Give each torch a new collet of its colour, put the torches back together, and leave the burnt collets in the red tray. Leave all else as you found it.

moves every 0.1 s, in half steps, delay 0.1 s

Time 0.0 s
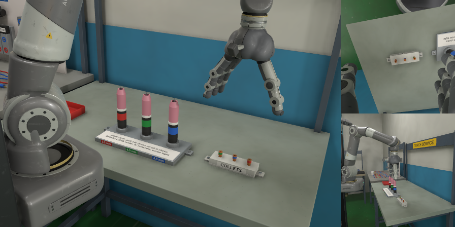C525 R551578452500600500423500563152t500408676i530590678m500590678r470590678e464479415

hold
E510503
E535509
E567517
E591523
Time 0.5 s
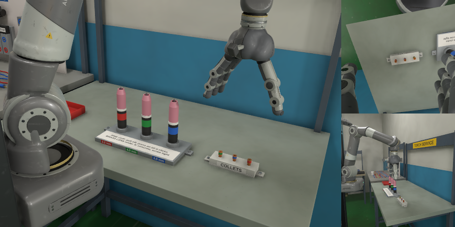C525 R551578452500600500423500563152t500408676i530590678m500590678r470590678e464479415

E597525
E582521
E551513
hold
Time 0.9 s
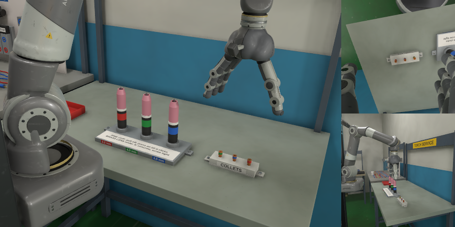C525 R551578452500600500423500563152t500408676i530590678m500590678r470590678e464479415

hold
hold
hold
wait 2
R486500511500498500500t500505500i500495500m500495500r500495500
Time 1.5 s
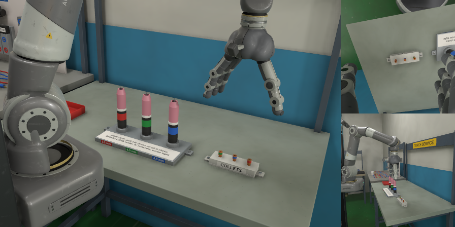C525 R551578452500600500423500563152t500408676i530590678m500590678r470590678e464479415

R467498526500496500500t500512500i500488500m500488500r500488500
R446496545500494500500i500489500m500489500r500489500
R429498559500492500500t500509499i500490499m500490499r500490499
R420498566500488500500t500507499i500490499m500490499r500490499
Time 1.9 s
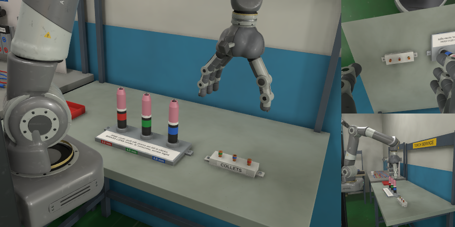C525 R543578459500600500421500561136t500419676i530578679m500578679r470578679e458478415

R413496571500486500500t500507500i500489500m500489500r500489500
R412496572500484500500t500507500i500488500m500488500r500488500
R413498571500484503500t500507500i500488500m500488500r500488500
R420498566500488503500t500508500i500488500m500488500r500488500
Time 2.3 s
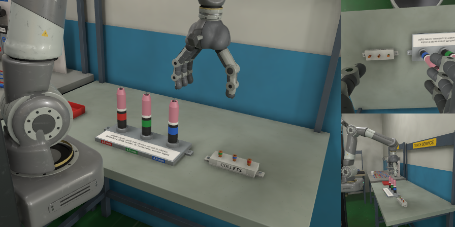C525 R524577475501600500414501551114t500427676i530564678m500564678r470564678e451477414

R428498560501490502500t500508499i500488500m500488500r500488500
R445498546501492502500t500509499i500488500m500488500r500488500
R462498533t500510500i500488500m500488500r500488500
R482500516t500511500i500488500m500488500r500488500
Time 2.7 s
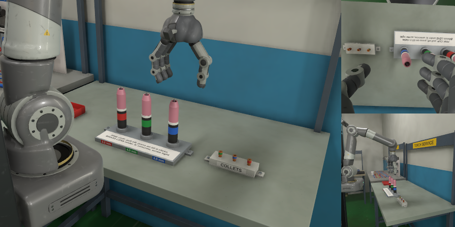C525 R509577487500600500411500546090t500436676i530549678m500549678r470549678e449476415

Rt500511500i500488500m500488500r500488500
Rt500511500i500490500m500490500r500490500
Rt500512500i500495500m500495500r500495500
Rt500512500i500497500m500497500r500497500
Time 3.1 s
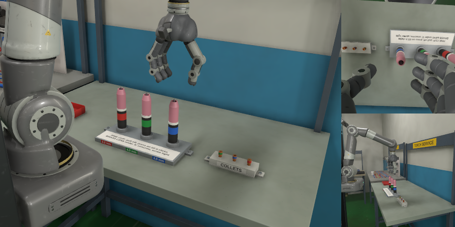C525 R508577488500600500411500546067t500447676i530537678m500537678r470537678e449476415

Rt500512500i500498500m500498500r500498500
Rt500501500
Rt500509498i500493499m500493499r500493499
Rt500504500i500499500m500499500r500499500
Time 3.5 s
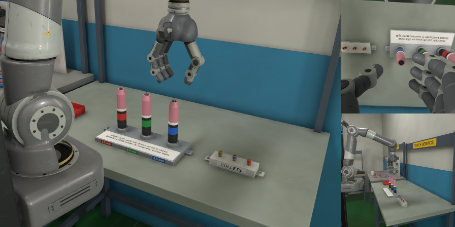C525 R508577488500600500411500546052t500458676i530534678m500534678r470534678e449476415

Rt500505500i500501500m500501500r500501500
hold
hold
hold
R500514510t500505500i500496500m500496500r500496500
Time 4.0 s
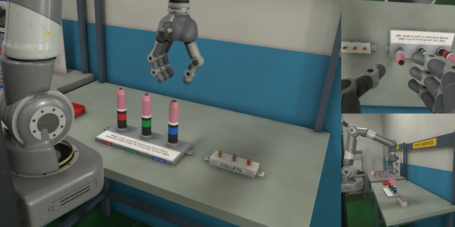C525 R508577488500600500411500546046t500464676i530533678m500533678r470533678e449476415

R502532522
R505552532t500501500i500499500m500499500r500499500
R505566535t500509498i500496499m500496499r500496499
R501570527t500501500i500499500m500499500r500499500
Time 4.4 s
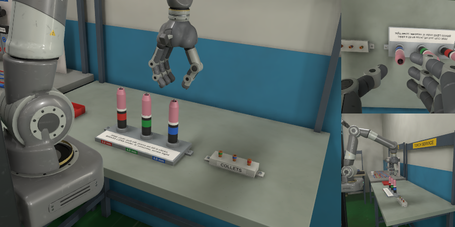C525 R508583492500600500411500546039t500467676i530530678m500530678r470530678e453477419

R500566516t500508498i500496499m500496499r500496499
R499560506t500498501i500501501m500501501r500501501
R500554500
R502546499
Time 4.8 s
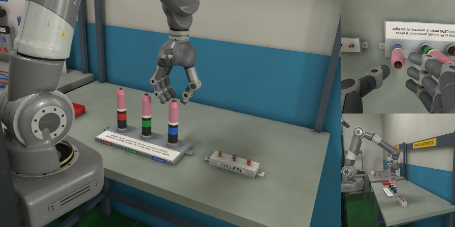C525 R509600496499600499411500546033t500472675i530528678m500528678r470528678e461481427

R499538498
R499522498
hold
hold
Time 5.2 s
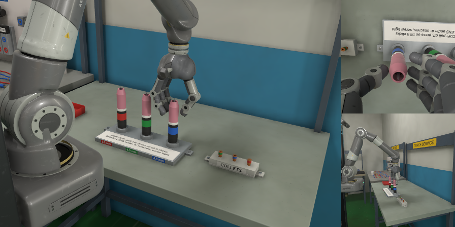C525 R509607496500600500411500546037t500469676i530529678m500529678r470529678e463482429

hold
R500500500500498500500t500504500i500495500m500495500r500495500
Rt500505500i500494500m500494500r500494500
Ri500494500m500494500r500494500
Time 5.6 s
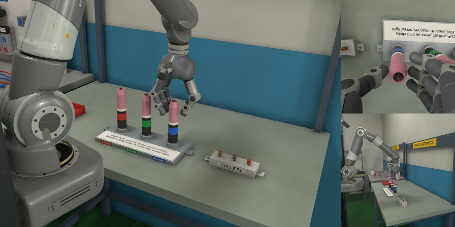C525 R509606496500600500411500545033t500471676i530527678m500527678r470527678e463482429

Rt500505500i500494500m500494500r500494500
R502500499500498500500t500505500i500494500m500494500r500494500
Ri500494500m500494500r500494500
Rt500499500i500494499m500499499r500494499
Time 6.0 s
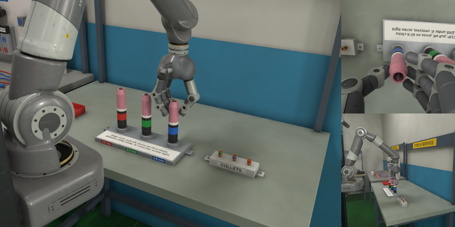C525 R509606496500600500410500544023t500476676i530520678m500522679r470520678e463482429

R502500499500498500500t500499500i500494500r500494500
Ri500495500r500495500
Ri500500499r500495500
R504500499i500500499r500494500
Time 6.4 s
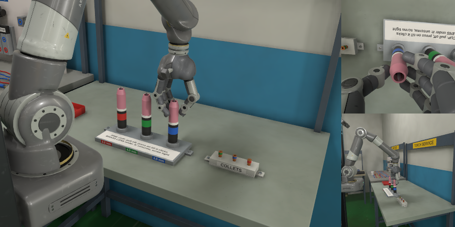C525 R509606496500600500410500543024t500475676i530516679m500522678r470513678e463482429

R504500499499498498500r500495500
Rt500507498i500495499m500495499r500497499
R504500499502498499500t500521492i500487496m500487496r500492496
R506500498t500532484i500480492m500481493r500486492
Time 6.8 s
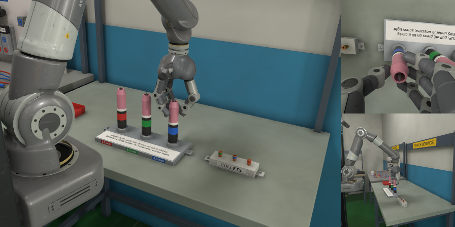C525 R509606496500600500409500542022t500478675i530517678m500523678r470507678e463482429

R506498498500498500500t500532482i500478490m500478491r500486492
Rt500531483i500476490m500476491r500490495
R503494498t500530484
R503490498r500499500
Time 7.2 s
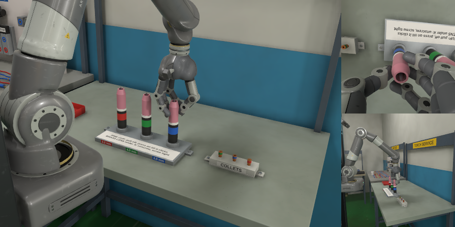C525 R510607496499600500409500542018t500482674i530517679m500523678r470493670e463482429

R502484499i500475489
R502480499
R503480500t500528485i500474489m500474490
R503474500
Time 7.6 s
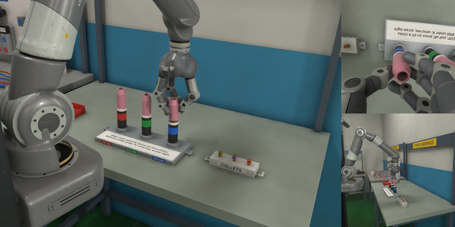C525 R510604496500600500409500542017t500483674i530517679m500524679r470492670e462481428

R503466500
R503458500
R502452499
R502446499
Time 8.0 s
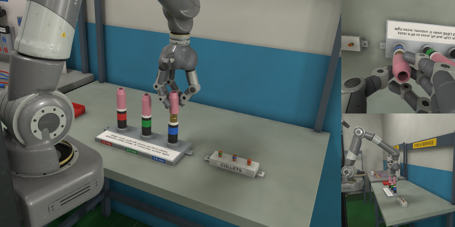C525 R510597496500600500409500542017t500483674i530517679m500524679r470492670e459480425

R503446500
R501454502t500523489i500476490m500477491r500502502
R498464501t500521490i500478490m500478492r500503502
R500482500t500524488i500476489m500476491r500501501
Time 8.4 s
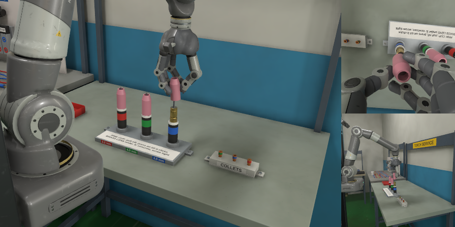C525 R510586496500600500409500541017t500483674i530517679m500523679r470493671e456478422

R500494500t500527486i500474488m500474490r500498499
hold
hold
R499498521500516500500
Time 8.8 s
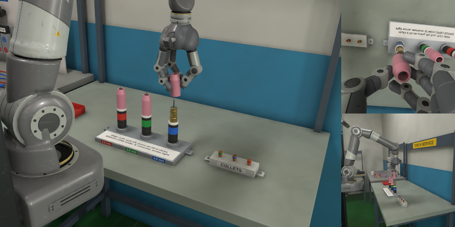C525 R510584496500600500409500541017t500483674i530517679m500523679r470493671e455478422

R500500541501536502500
R499508560500558503500
R498512568501574502500
R498522565501582502500
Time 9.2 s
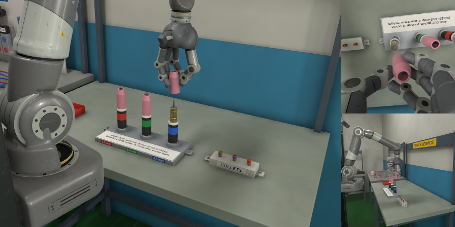C525 R510585505499600500428499569017t500483674i530517679m500523679r470492670e460481430

R497532554504588502500
R500542541504588502500
R499548531503588500500
R500552526503588500500
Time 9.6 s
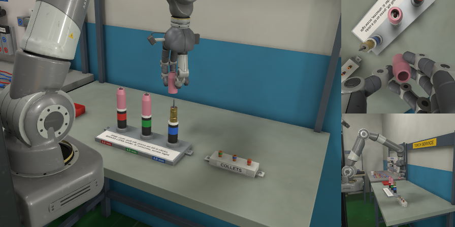C525 R509593517499600502486498599017t500483674i530517679m500523679r470492670e464485439

R499554521504588499500
R499556518504588499500t500526487i500473487m500474489
R498558520504588499500
R499562521503588498500
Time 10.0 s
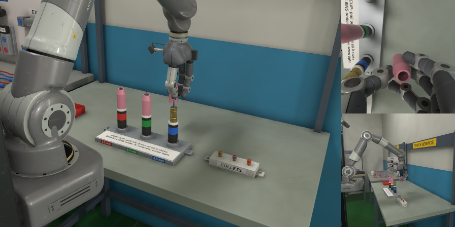C525 R509606522501600504551496586017t500483674i530517679m500523679r470492670e463489446

R499570524503586498500
R498576527503584498500
R499576521503562498500
R500570513503532498500
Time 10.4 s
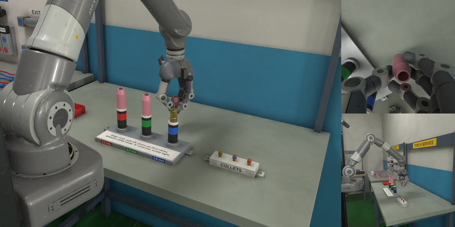C525 R509619527505600504590494544017t500483674i530517679m500523679r470492670e462494456

R501552504
R498534501502502499500
R499518498
R499506498500500500500t500522490i500475488m500475490r500502500
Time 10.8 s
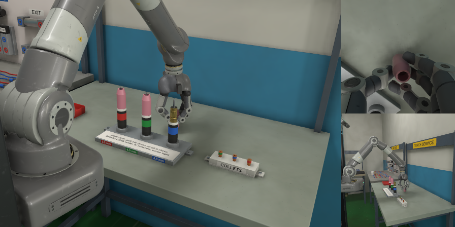C525 R509632529507600504595493530017t500483674i530517679m500523679r470492670e463499463

Rt500517493i500477490m500478492r500505502
Rt500516494i500478490m500479492
Rt500514495i500481492m500482494
Rt500507498i500492497m500493498r500499500
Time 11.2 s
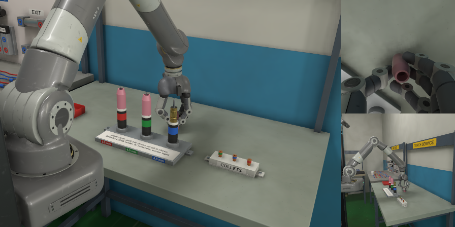C525 R509632529506600504595493530018t500482674i530516679m500523679r470496672e463499463

Rt500501499i500501500m500501500r500498498
Rt500500499i500503500m500503500r500499499
R500502500500502500500t500498499i500503500m500503500r500502500
Rt500497499i500503499m500503499r500504500
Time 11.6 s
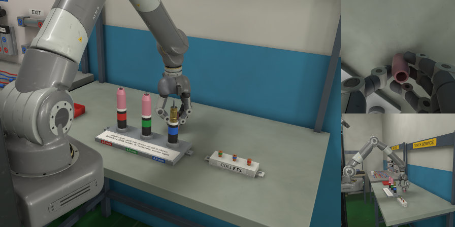C525 R509632529506600504595493530022t500480675i530519679m500525679r470495671e463499463

Rt500488500i500511499m500509499r500522504
R500498500t500483501i500516499m500511500r500528506
Rt500488502i500511500m500506500r500526506
Rt500495501i500504500m500499500r500518503
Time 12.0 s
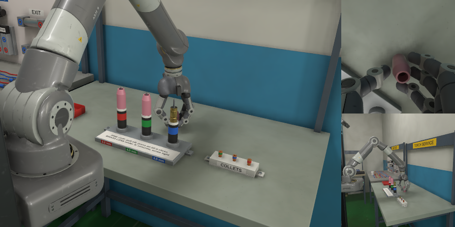C525 R509632529506600504595493530044t500468675i530532678m500535678r470517676e463499463

Rr500511502
R500498500500502500500t500502500i500497500r500502501
R500484500500514500500i500499500
R500462500500530500500t500513496i500493498m500493498r500492498
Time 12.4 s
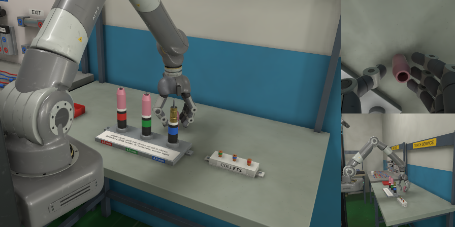C525 R509632529506600504595493529044t500465676i530533678m500533678r470530678e463499463

R500440497500556500500t500501500i500499500m500499500r500499500
R500424497500578503500t500513496i500492498m500492498r500493498
R500420490500592503500t500498502i500500501m500500501r500503501
R499424480500598503500t500505500i500497500m500497500r500498500
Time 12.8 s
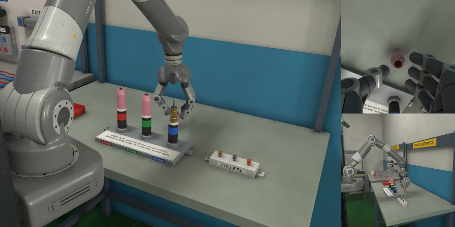C525 R509618528507600501598494480029t500475674i530527677m500527677r470524677e455494459

R498432471500600503500t500495502i500502501m500501501r500504501
R500438467500600503500
R501442466500600503500
R501444466498600501500
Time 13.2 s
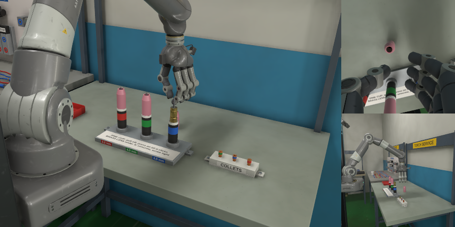C525 R508603522504600498556496417033t500472675i530528678m500528678r470527678e448490454

R500446462500598500500
R499452457501598502500
R499462447501600502500
R500472442500600500500
